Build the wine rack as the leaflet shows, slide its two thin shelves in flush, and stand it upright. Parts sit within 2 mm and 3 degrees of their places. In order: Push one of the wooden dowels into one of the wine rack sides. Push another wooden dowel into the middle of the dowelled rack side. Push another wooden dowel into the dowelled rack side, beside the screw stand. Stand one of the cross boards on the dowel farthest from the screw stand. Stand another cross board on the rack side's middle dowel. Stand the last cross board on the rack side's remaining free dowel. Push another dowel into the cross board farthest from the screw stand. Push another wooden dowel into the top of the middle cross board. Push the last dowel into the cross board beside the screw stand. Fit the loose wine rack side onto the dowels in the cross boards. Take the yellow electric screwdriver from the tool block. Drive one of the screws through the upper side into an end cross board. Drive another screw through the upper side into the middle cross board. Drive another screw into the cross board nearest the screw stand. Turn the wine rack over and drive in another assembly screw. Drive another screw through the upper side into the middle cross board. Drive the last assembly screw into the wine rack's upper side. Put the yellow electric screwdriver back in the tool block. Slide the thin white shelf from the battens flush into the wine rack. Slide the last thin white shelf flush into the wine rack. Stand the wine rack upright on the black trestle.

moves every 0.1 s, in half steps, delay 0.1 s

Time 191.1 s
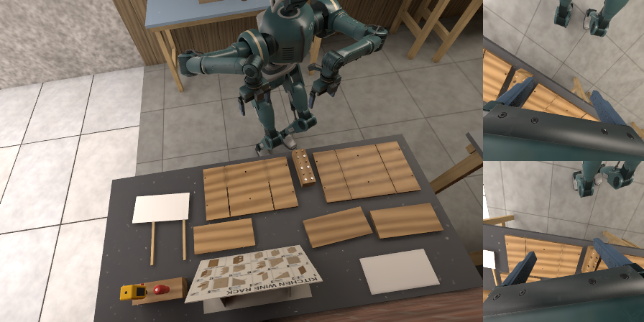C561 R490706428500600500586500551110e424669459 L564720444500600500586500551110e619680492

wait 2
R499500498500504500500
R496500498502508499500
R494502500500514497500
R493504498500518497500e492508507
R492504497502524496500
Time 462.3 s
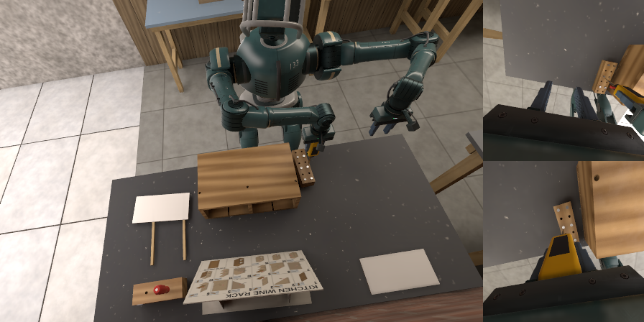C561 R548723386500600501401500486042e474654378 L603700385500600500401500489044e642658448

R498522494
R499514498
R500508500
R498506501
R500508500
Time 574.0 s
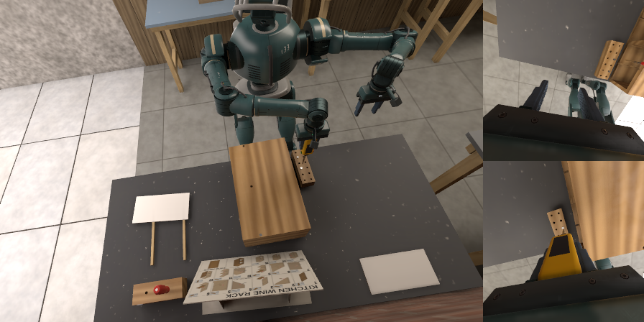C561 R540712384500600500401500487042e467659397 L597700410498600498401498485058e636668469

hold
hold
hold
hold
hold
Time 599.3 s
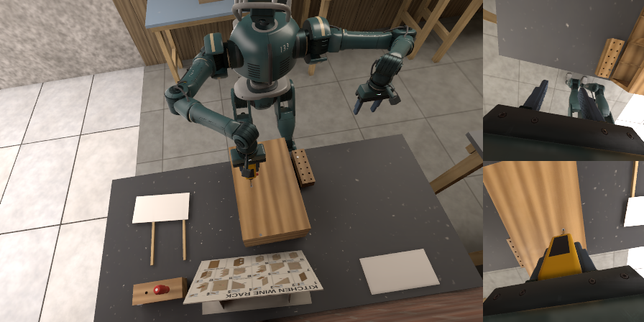C561 R484704353500600498402499481042e425658399 L596700411498600498401498485058e635668471

R497518497503498500500
R497506497
R499494498503498500500
R500476500501498502500
R503458503
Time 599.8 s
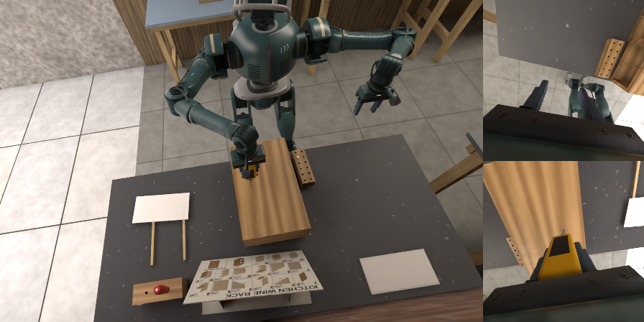C561 R484704352500600500402500479042e425658399 L596700410498600499401498485058e635668471

R513458515
R529470527
R555484548500502500500
R575494564500504500500
R586500576500504500500
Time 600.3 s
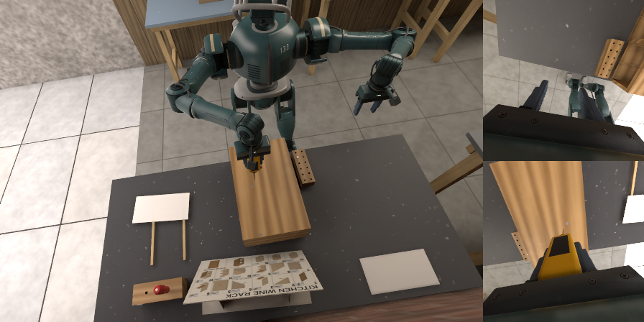C561 R490696358499600499402499479042e428654400 L596700410498600499401498485058e635668471

R586500576
R584500575502504499500
R584500575502504499500
R584498575
R586500576500502500500
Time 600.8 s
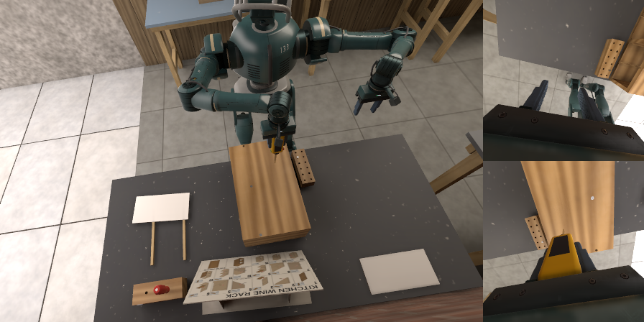C561 R512697377499600500401499483042e440652398 L596700410498600499401498485058e635668471

R584510575500504500500
R579524569500504500500
R566552557
R548580543
R534596529
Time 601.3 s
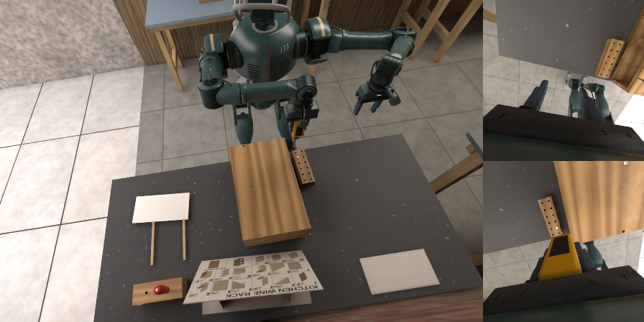C561 R532702396499600499401499485042e457651399 L596700410498600499401498485058e635668471

R521594518e522540494
R512574511e513528497
R504548505
R498522501
R498506501
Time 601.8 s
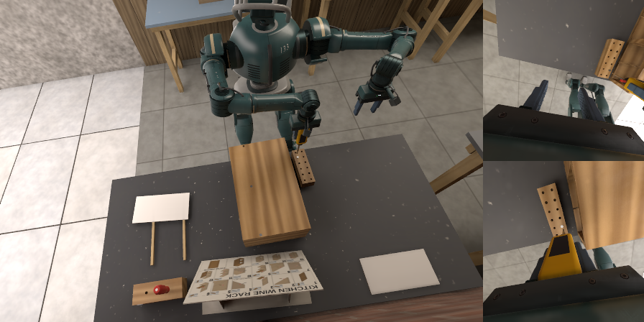C561 R538723401499600500401499485042e462660398 L596700410498600499401498485058e635668471

hold
hold
hold
R505504490
R507508483
R507510486
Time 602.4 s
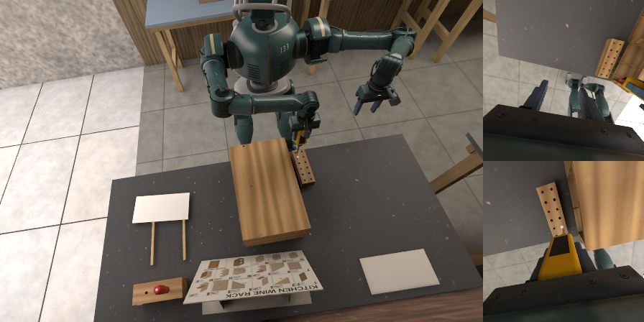C561 R537724401499600500401499485042e463661397 L596700410498600499401498485058e635668471

R503508495
R500508500
R498508501
R498508501
R500506500
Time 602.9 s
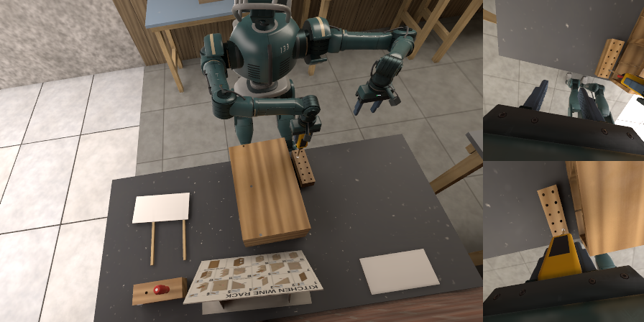C561 R538727399499600500401499485042e463663397 L596700410498600499401498485058e635668471

R500506500
hold
hold
hold
hold
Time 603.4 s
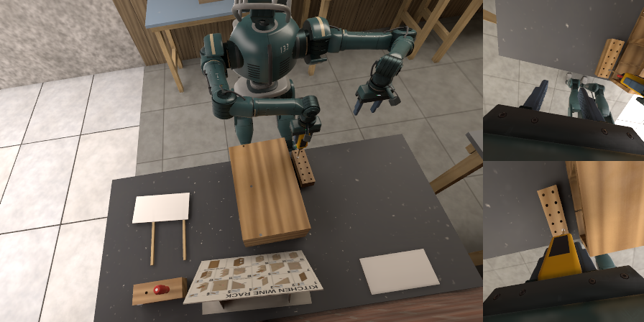C561 R539727399499600500401499485042e464663397 L596700410498600499401498485058e635668471

hold
hold
hold
R502504499
R503504500
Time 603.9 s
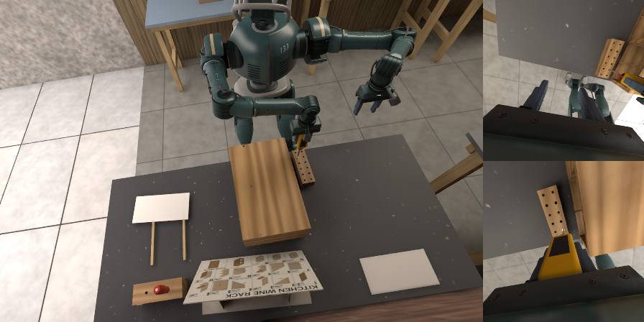C561 R538727399499600499401499485042e464663397 L596700410498600499401498485058e635668471

R504504502
R501504504
R500504506
R495504504
hold
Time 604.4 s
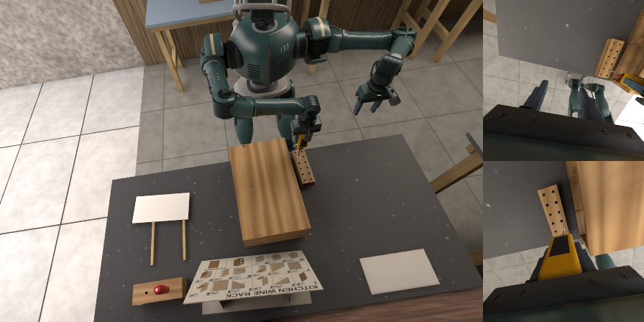C561 R539727399499600499401499485042e464663397 L596700410498600499401498485058e635668471

R496504498
R497502497
R499498496
hold
R503498497
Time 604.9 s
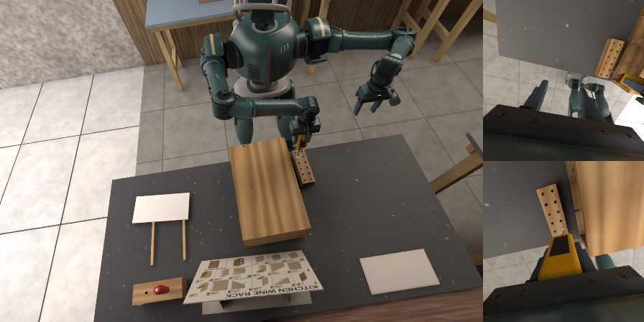C561 R538728399500600500401500485042e463663397 L596700410498600499401498485058e635668471

hold
hold
R501498502
hold
hold
